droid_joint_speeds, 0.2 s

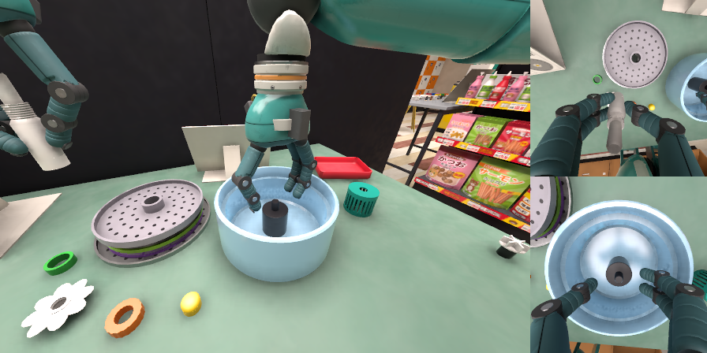R joints 78 43 -62 109 75 -95 146, 417 -76 83, 0 0 -100, 40 -92 0, 58, tips 0 -38 145, 12 37 146, -12 37 146. L joints 86 65 -57 118 -87 97 -18, 415 180 193, 1 0 -100, 1 -100 0, 11, tips 0 14 144, 12 -13 146, -12 -14 146. Torso joints 458. Base. Head -11 30. Camera 195 -17 248, 85 -16 -50, -19 -98 0

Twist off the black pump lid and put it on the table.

[-0.10, -0.09, -0.12, -0.09, -0.21, 0.09, -0.02, 0.60, 0.000, 0.025, 0.001, 0.000, -0.020, 0.000, 0.000, -0.022, 0.000, 0.00, 0.00, 0.00, 0.00, 0.00, 0.00, 0.00, 1.00, 0.000, 0.000, 0.000, 0.000, 0.000, 0.000, 0.000, 0.000, 0.000, 0.000, 0.000, 0.000, 0.00, 0.00, 0.00]
